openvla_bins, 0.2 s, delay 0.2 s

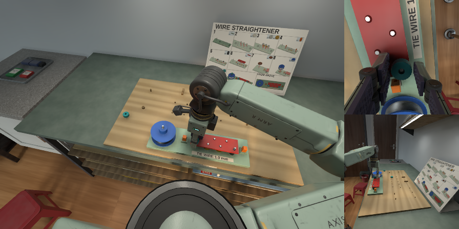R 83 88 544, 0 63 77, -38 71 -59, 33. Base. Camera 1315, 0 -63 -77

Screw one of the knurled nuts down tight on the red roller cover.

129 128 128 128 69 57 70 128 128 128
